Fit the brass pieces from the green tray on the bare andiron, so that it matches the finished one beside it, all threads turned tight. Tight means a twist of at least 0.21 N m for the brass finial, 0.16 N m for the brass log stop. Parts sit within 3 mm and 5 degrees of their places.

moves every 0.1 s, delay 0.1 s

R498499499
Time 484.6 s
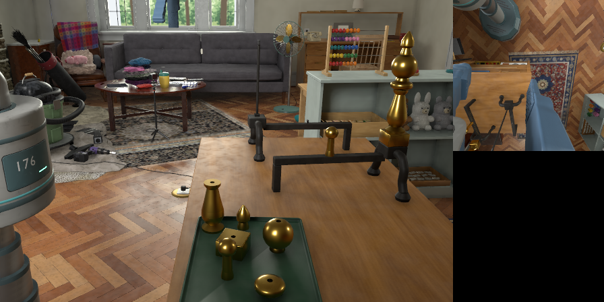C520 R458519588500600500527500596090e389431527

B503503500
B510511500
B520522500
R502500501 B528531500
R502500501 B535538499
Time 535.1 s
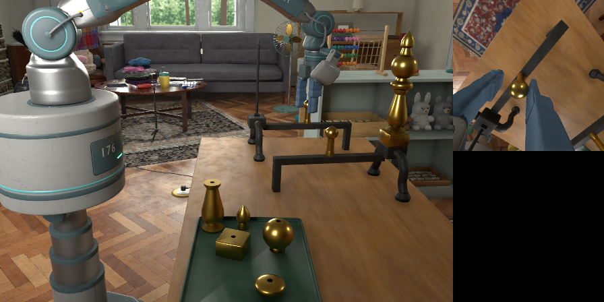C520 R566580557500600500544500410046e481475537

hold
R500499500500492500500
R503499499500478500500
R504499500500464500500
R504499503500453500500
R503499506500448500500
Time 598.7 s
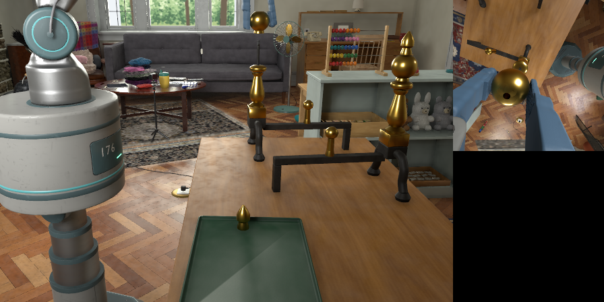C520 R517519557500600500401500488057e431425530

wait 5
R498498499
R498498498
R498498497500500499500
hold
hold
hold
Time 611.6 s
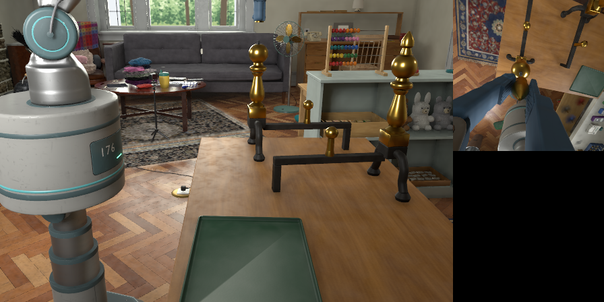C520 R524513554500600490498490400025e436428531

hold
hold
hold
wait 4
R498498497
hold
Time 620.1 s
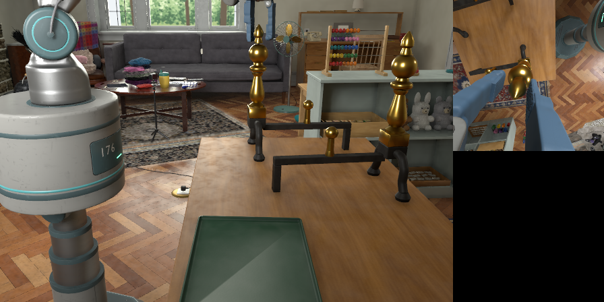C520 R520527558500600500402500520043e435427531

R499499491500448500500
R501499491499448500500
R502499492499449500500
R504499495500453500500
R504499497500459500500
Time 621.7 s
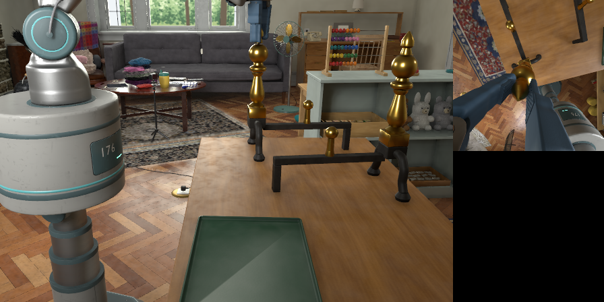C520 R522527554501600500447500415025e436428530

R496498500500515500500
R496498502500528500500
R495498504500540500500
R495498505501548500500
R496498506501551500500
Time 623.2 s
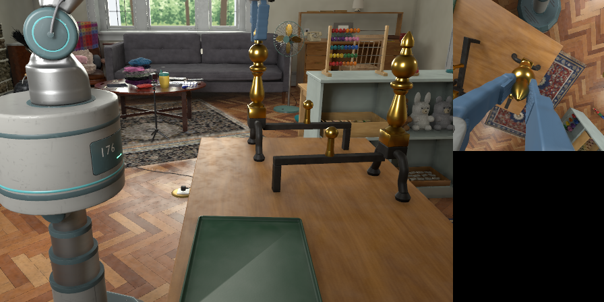C520 R524528561499600499487501599024e439429533

R504498498500552499500
R504498497500551499500
R503498496500551499500
R503498495500552499500
R502498494499552499500
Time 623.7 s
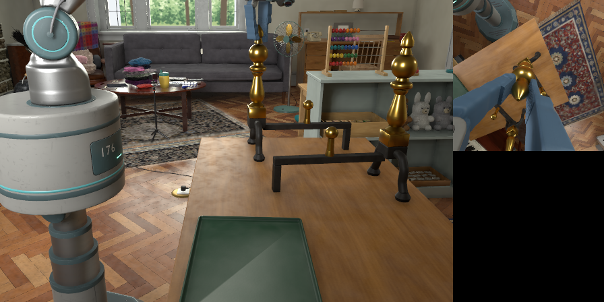C520 R527528560500600500576500565024e441431533

R500498494499551500500
R499498494500551500500
R498498493500552500500
R497498493500552500500
R496498494500551500500
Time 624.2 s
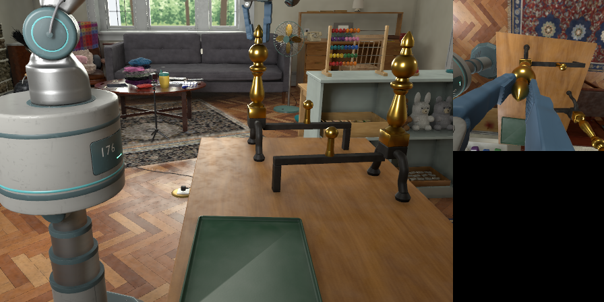C520 R527528557500600500596500473024e441431532

R495498495499550500500
R494498496499544500500
R495498497500535500500
R496498498500520500500
R497498499500507500500
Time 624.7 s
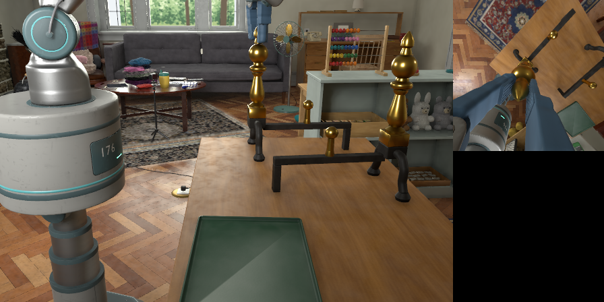C520 R526528554500600500548500412024e440430531

hold
hold
R498498500500499500518
hold
hold
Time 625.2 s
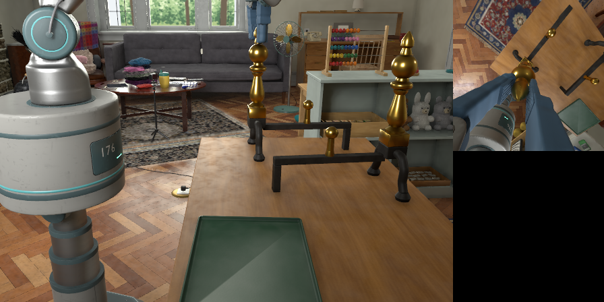C520 R526528554500600500545499411042e439429531

R498498500
R499498500500497500500
R501498499500485500500
R504499499500471500500
R505499501500460500500
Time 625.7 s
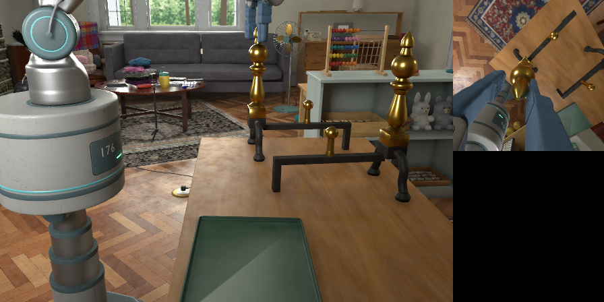C520 R526527554500600500559499419042e440430531

R504499504500452500500
R502499506500449500500
R501499507500448500500
R500498507500448500500
R498498507500449500500
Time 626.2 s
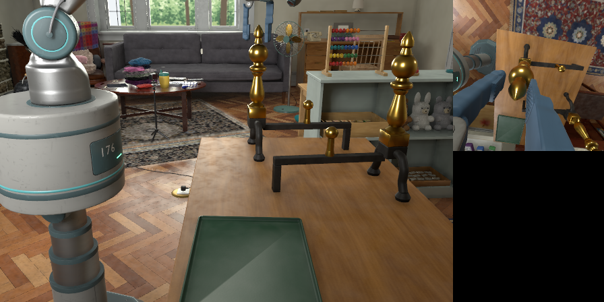C520 R529528558500600499600500498042e442431532

R496499507501449500500
R494499506501448500500
R493499505500448500500
R492498505500449500500
R492498503500449500500
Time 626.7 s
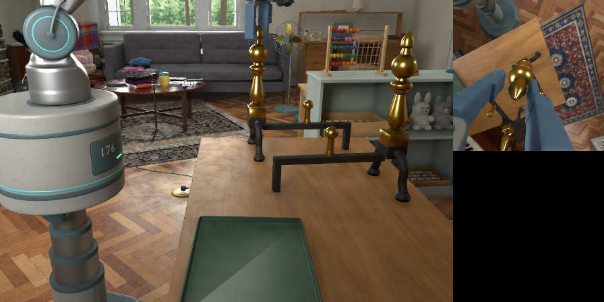C520 R527528561500600499557501582042e441431533

R491498501501449500500
R490499499501448500500
R491499498500448500500
R491498497500449500500
R492498496500449501500
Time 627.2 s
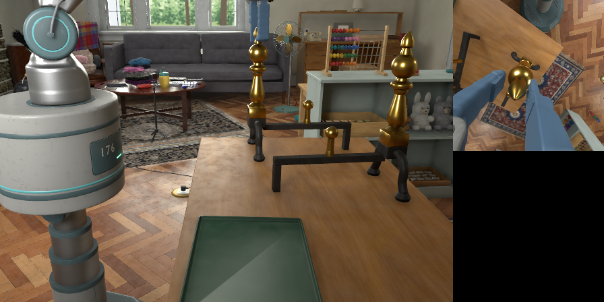C520 R522528562501600500462501593042e438429533

R492498494500448501500
R493499493500448500500
R495499492500449500500
R496498491499449500500
R498499491499448500500
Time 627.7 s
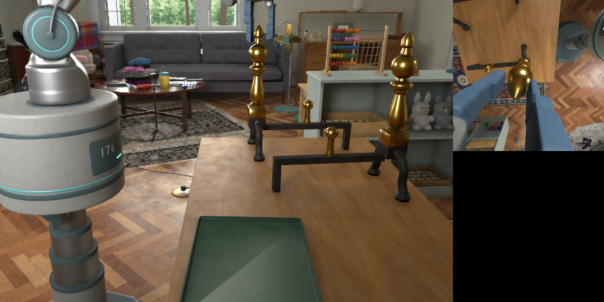C520 R520528558500600500402500520042e435428531

R499499492500448500500
R502498492500449500500
R504498493500450500500
R504499496500456500500
R503499498500465500500
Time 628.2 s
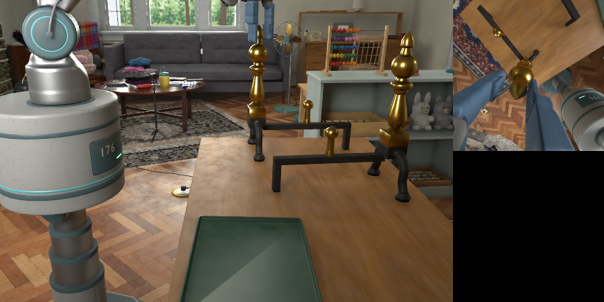C520 R522528555500600500433500426042e436428530

R501498499499480500500
hold
hold
hold
R499499499500500500460
R499499499500500500460
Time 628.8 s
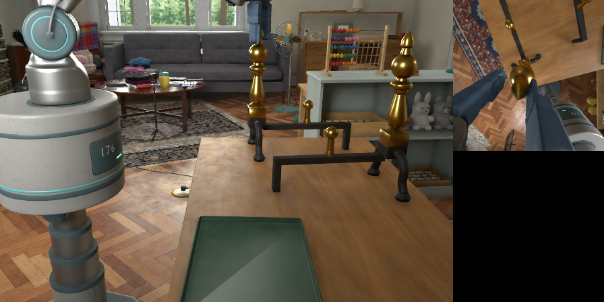C520 R522527555500600499447499415042e437428530

R499499499500500500460
R498498499500500500463
hold
hold
R498498500501508499500
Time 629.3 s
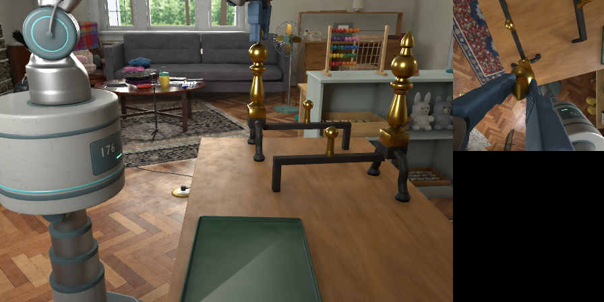C520 R522528555500600499447499415025e437428530

R497498501501522499500
R496498503500535500500
R496498504500544500500
R496498505501550499500
R497498505501552499500
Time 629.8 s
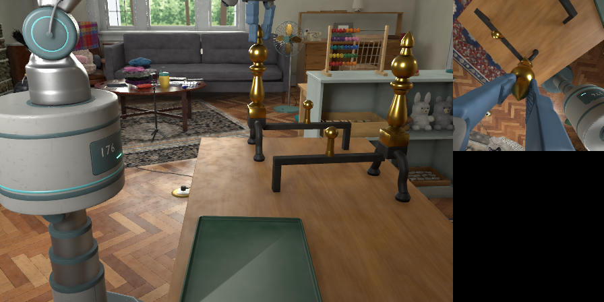C520 R521528556500600499414499450025e436428531

R498498505501551500500
R499498505501551500500
R500498505500552499500
R501498505500552499500
R502498504501551499500
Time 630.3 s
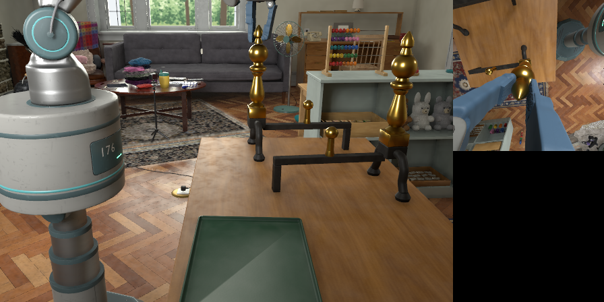C520 R521528559500600499410500544024e437428532

R503498503501551499500
R504498502500552499500
R504498501500552499500
R504498500500552499500
R504498499500551499500
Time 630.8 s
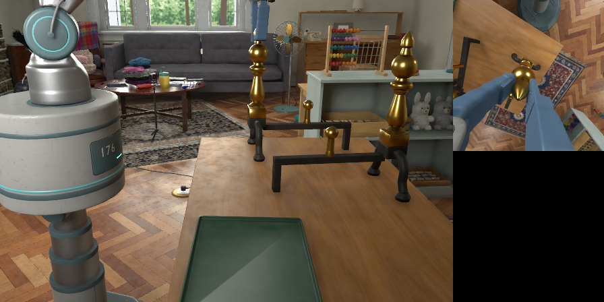C520 R524528561500600499488501599024e439430533

R504498498500551499500
R503498497500552499500
R502498496500552499500
R502498495500551499500
R501498495500551500500
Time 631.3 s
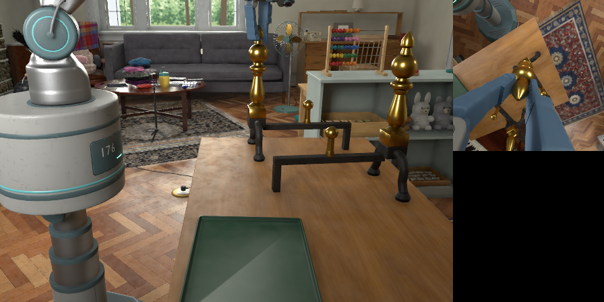C520 R527528560500600500576500565024e441431533

R500498494500552500500
R499498494500552500500
R497498494499552500500
R496498494499552500500
R495498495500552500500
